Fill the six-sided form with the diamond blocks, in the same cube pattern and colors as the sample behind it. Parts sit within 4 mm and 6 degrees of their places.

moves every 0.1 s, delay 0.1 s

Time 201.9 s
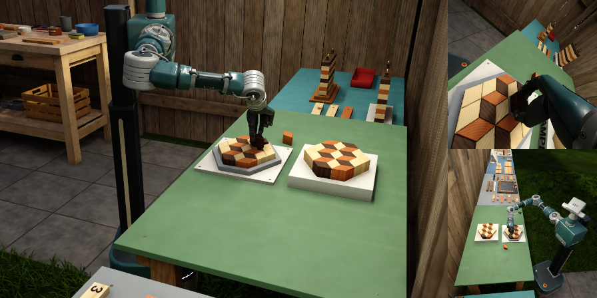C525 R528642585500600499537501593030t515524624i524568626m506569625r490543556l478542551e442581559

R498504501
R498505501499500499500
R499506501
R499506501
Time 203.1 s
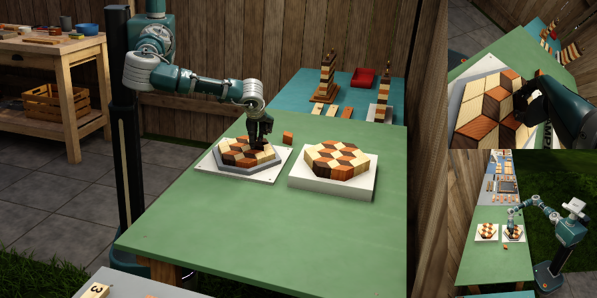C525 R528648585502600498536502593030t515524624i524569626m506569625r490543556l478542551e442581559

hold
hold
Rt500508498i499494498m500496499
R499500500t500503500i500498500m500498500
Rt500499500i500501500m500501500
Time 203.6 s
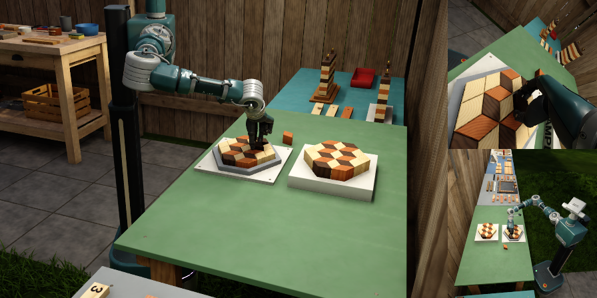C525 R528649585502600498536502593030t515524624i524569626m506569625r490543556l478542551e442581559

R499501501499500501500t500499500i500501500m500501500
R500501503494500503500t500498500i500502500m500502500
R501502506488500506500t500497500i500502500m500502500
R502504507485500507500t500494500i500506500m500505500r500499501l500500501
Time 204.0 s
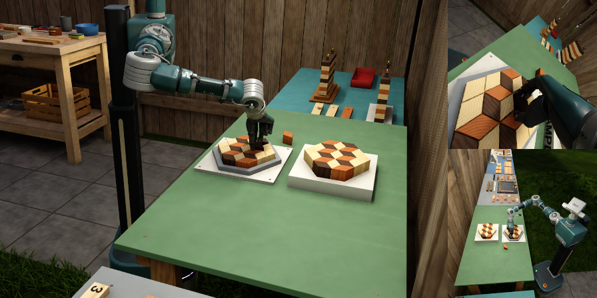C525 R528649584500600495536505593034t515523624i524571626m506571625r490543556l478542551e443582559

R503503506486501506500t500494500r500498504l500498504
R501501501491501504500t500497500r500499503l500499503
R499500497496500501500r500499506l500499504
R498500495l500500503
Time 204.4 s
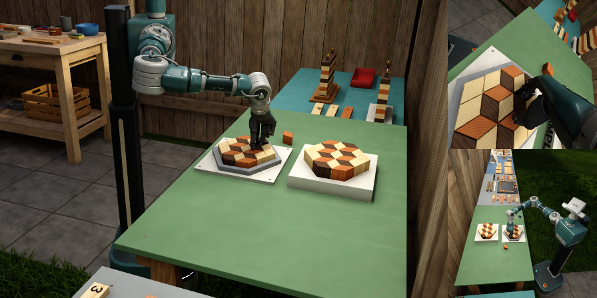C525 R529650585491597477536524590044t515517624i524576626m506576626r490542559l478541554e448584559

R498499496r500500504l500500503
R499499498i500499500r500500502l501500502
Rr500500502
R500499503l501500501
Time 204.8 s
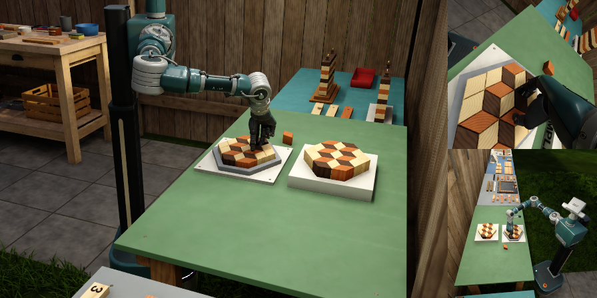C525 R528650583491597477536525590045t515517624i524577626m506577626r490541564l478540557e448584559

R501497506
R501488507r500499501l500499501
R501480506
R500483503
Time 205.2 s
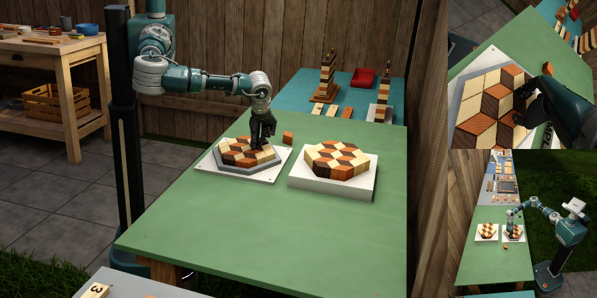C525 R529649585491597476535525590044t515517624i524576626m506577626r490541565l478540558e449584559

R499492502l501500501
hold
hold
R504499507502502499500
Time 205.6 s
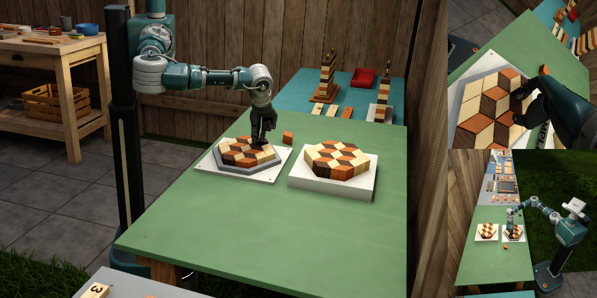C525 R529644585491597477536525590044t515517624i524576626m506577626r490540566l479539559e448584559

R510498514504504498500
R517496523507507497500
R523496530508509497500e515503501
R529496538509511495500
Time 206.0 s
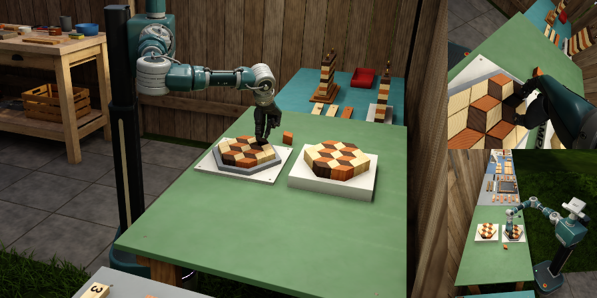C525 R534644592493598484543518589044t515517624i524576626m506577626r490540566l479539559e451585560

R534496543509512494500
R535502546508513495500
R535506546507513496500
R530510541504512497500
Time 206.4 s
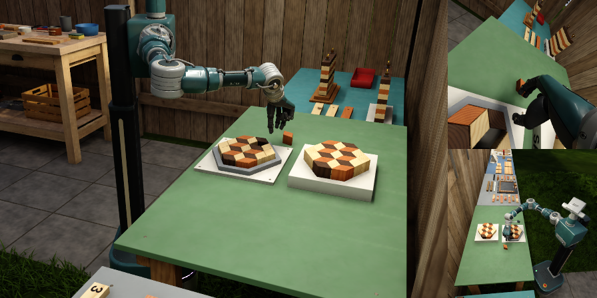C525 R549644609498600496558504581044t515517624i524576626m506577626r490540566l479539559e460588562

R525511534502510498500
R517510525501507498500
R512506517501505499500
R505503509500503499500
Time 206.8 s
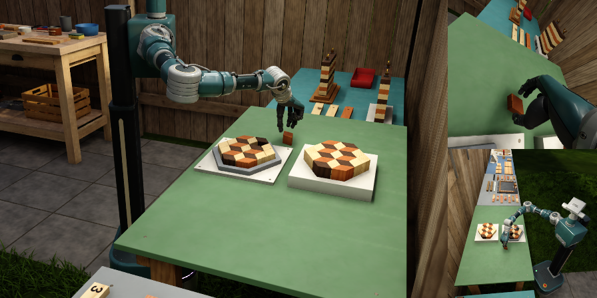C525 R559648622500600500568500574044t515517624i524576626m506577626r490540566l479539560e471592566

hold
hold
hold
hold
hold
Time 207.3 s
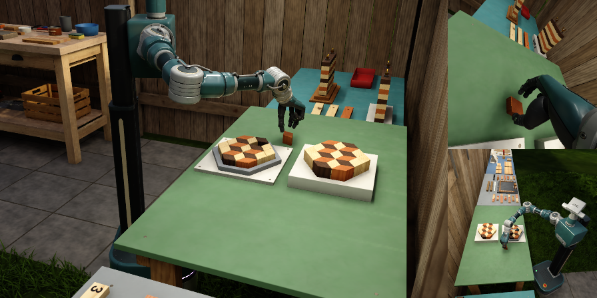C525 R560649623500600500569500572044t515517624i524576626m506577626r490540566l479539560e473593566

R499506501
R499513501
R499516501
R499513501
R499507501
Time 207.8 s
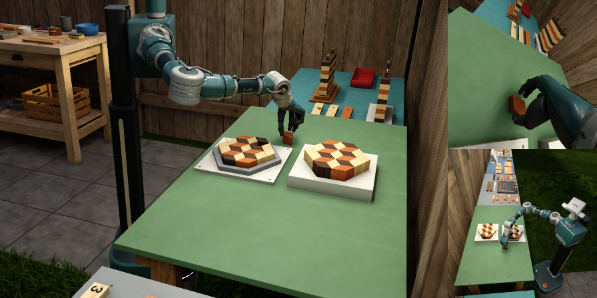C525 R560653623500600500569500572044t515517624i524576626m506577626r490540566l479539560e473594567

hold
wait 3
R499500501t500505500i500494500m500495500
hold
Ri500493500m500495500
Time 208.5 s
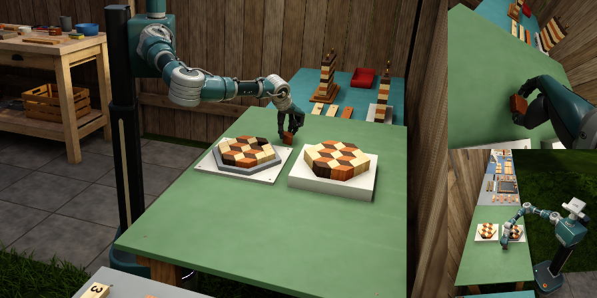C525 R560655623500600500569500572042t515518624i524575626m506575626r490540566l479539560e473595567

Rt500504500m500495500
hold
Rt500501500i499497499m500499499
R499496501t501505499i499495499m500498499r500500499l500500499
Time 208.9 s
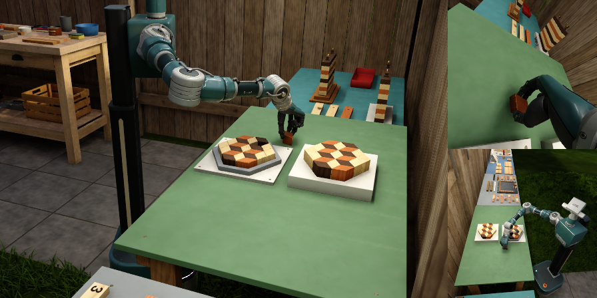C525 R560655623500600500569500572032t515522624i524569626m506569626r490540566l479539560e473595567

R499492501t501510498i499493498m500496498r500500497l500500497
R499483501t501512498e500493499
R498476501t501512498i499493499m500495499r500500497l501500497e499490498
R496470498500505500500r500500497
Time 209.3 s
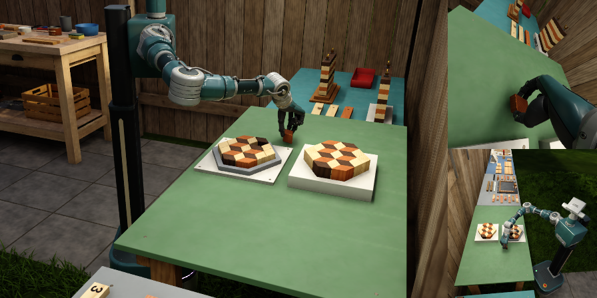C525 R560652623500600500569500572031t515522624i524567625m506568625r490540563l479540557e473594567

R493468494500512500500l501501498
R487470487500523500500i499492498r500500497l500500498
R482474481500532500500
R479478478500538500500t501510498i499493498r500501497l500500498
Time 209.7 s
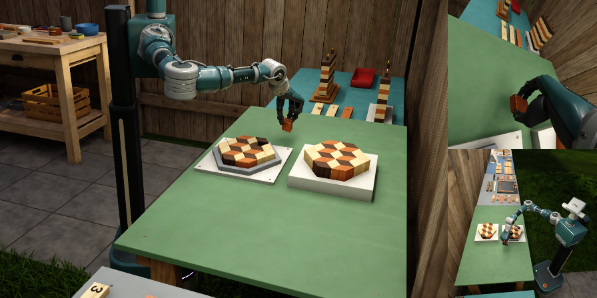C525 R557640620501600500580500560030t515523624i524567626m506568625r490540560l479540554e468589564

R479480478500539500500i500494498m500496499l500501498
R478486478500540500500t501509498m500497499r500501498
R478492477500540500500r500501499l500501499
R478499477500540501500t501511498m500496499r500501499l500501499
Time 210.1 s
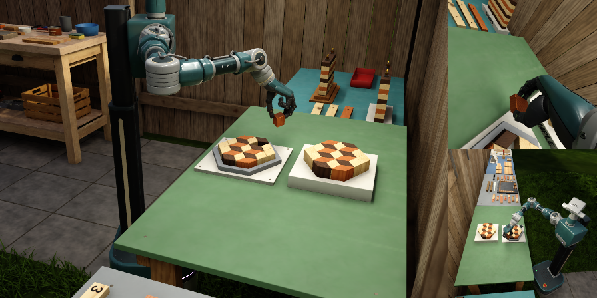C525 R549632611501600500599499511030t515522624i524567625m506568625r490541557l478541552e456585560

R478504476500540501500t501512498i499494499r500501499
R479509476500540500500r500501499
R479513477500539500500m499495498r499501499
R481516481500534501500i499493498
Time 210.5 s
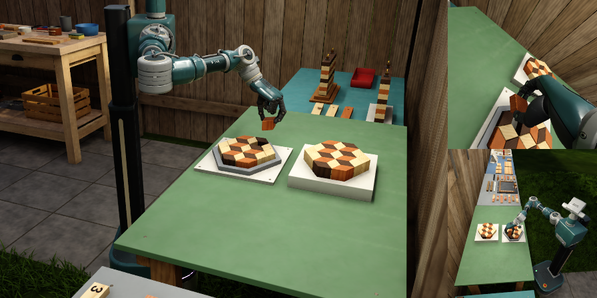C525 R540633601501600500590499456030t515523624i524567626m507569626r490542556l478542551e452584560

R485516486500527501500
R489516491500518501500t501510498m500496499r500501500
R493513494500511500500i499494499
R496507498500506500500t501512498
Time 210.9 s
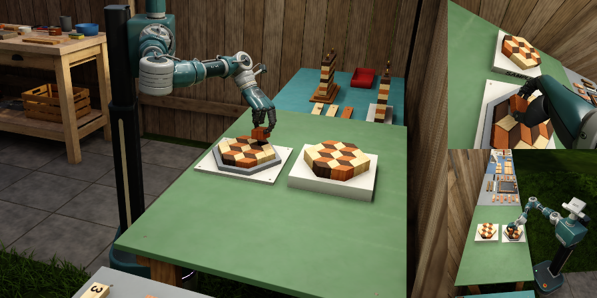C525 R534639594501600500566499425030t515522624i524567625m506568625r490543556l478542551e453585560

R498502500
R499500501499500501500t501511498
Rt501510498
Rt501508498m500497499
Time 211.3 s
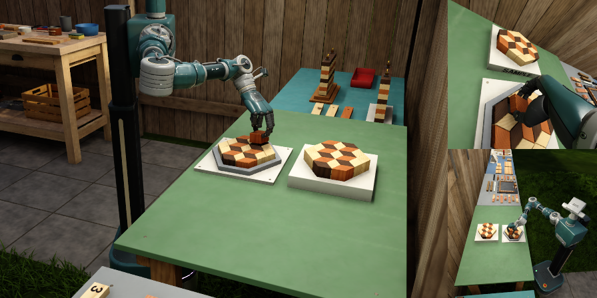C525 R533641593501600500562499422030t515523625i524567626m506568625r490543556l478542551e453586560

Ri499495499
R499501502t501507499
R499504502501500499500t501510498i499494498
R499506502t502511498i499493498m500496499
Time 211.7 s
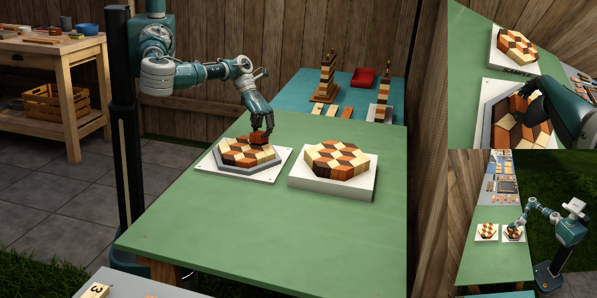C525 R533642593500600499563499422031t515522624i524567626m506568625r490543556l478542551e453586560

R499506501t502512497
R499505501
R499505501
R499505501
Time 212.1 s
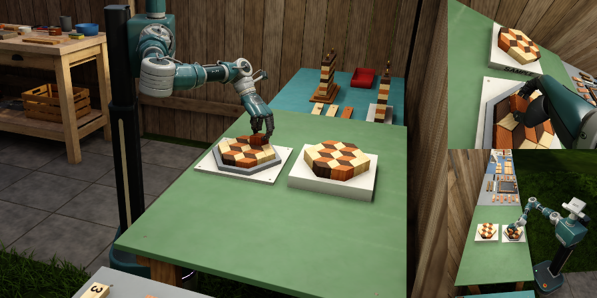C525 R533644593501600500563499422030t515523624i524567626m506568625r490543556l478542551e453586560

R499506501
R499506501
R499505501
R500505501
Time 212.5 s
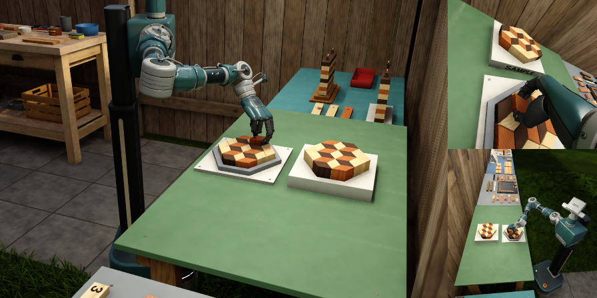C525 R533647593501600500563499422030t515523624i524567626m506568625r490543556l478542551e453587560

hold
R499501501
hold
hold
R499500501t501510499i499494499
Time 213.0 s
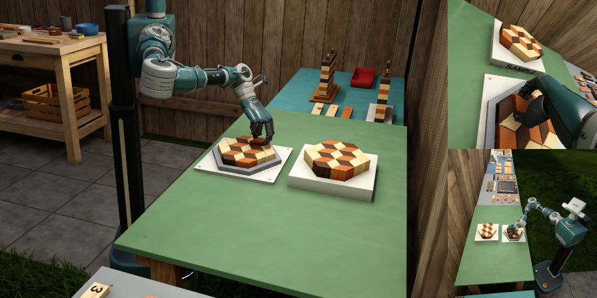C525 R533648593501600500563499422030t515523624i524567626m506568625r490543556l478542551e454587560

Rt500504499i500498499m500498499
R499501501t500499500i500501500m500501500
R499500501
R499496502t500499500i500502500m500502500
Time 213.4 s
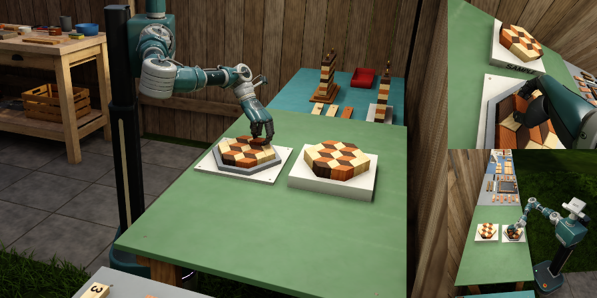C525 R533648593501600500563499422032t515521624i524568625m506569625r490543556l478542551e454587560

R499492501t500498500i500503500m500503500
R500484501t500496500i500505500m500505500
R499479501t500496500i500507500m500506500r500500503l500500503
R499483501t500498500r500498506l501498505
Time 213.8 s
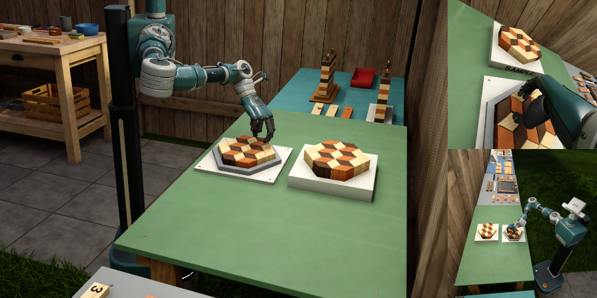C525 R534644593501600500562499422040t515518624i524572626m506573625r490543556l478542551e453586560

Rr500499504l500499503
Rr500498505l501498505
R499500501
R499497502r500498503
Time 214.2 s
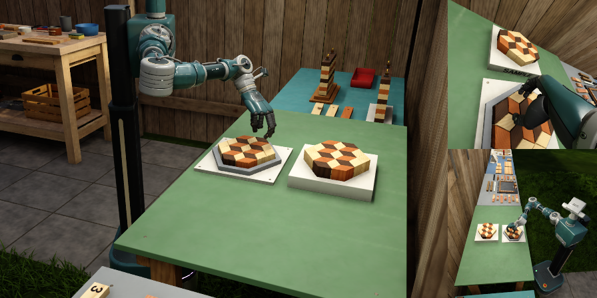C525 R534641593501600500563500422045t515517624i524577626m507576625r490541563l478539557e453586560

R499484502r500500502
R499469501r500500502l500500501
R499456501
R499450501e502490499
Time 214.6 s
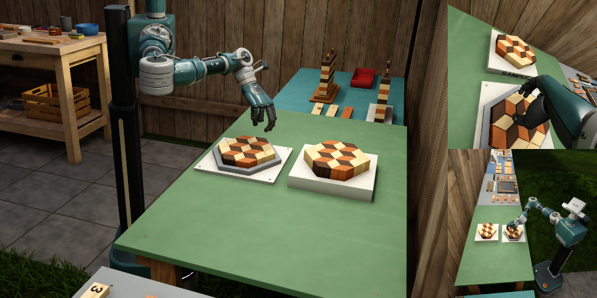C525 R533633593501600500563500422045t515517624i524577626m507576625r490540566l478539559e453585560

R499449501
R499453501
R499463501
R499471501
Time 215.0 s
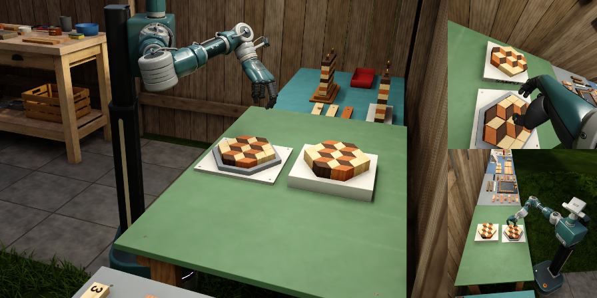C525 R533614593501600501562500422045t515517624i524577626m507576625r490540566l478539560e454582560

R499480501
R499487501
hold
R499498502
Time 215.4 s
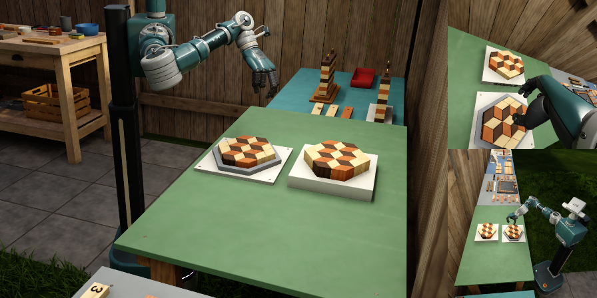C525 R533607593501600501562500422045t515517624i524577626m507576625r490540566l478539560e456581560

hold
hold
R499499501
hold
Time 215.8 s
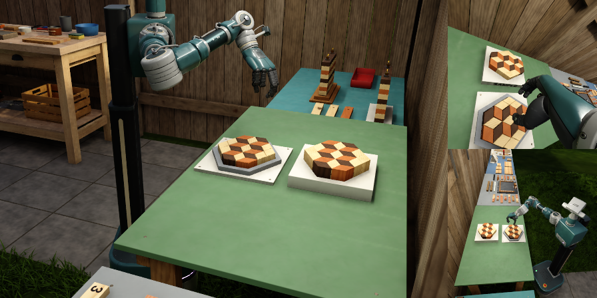C525 R533607593501600501562500422045t515517624i524577626m507576625r490540566l478539560e457581561

hold
hold
hold
hold
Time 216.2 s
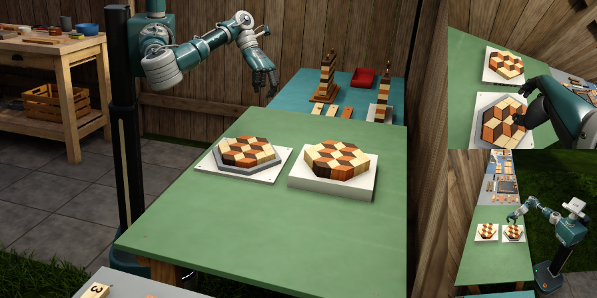C525 R533606593501600501562500422045t515517624i524577626m507576625r490540566l478539560e457581561

done
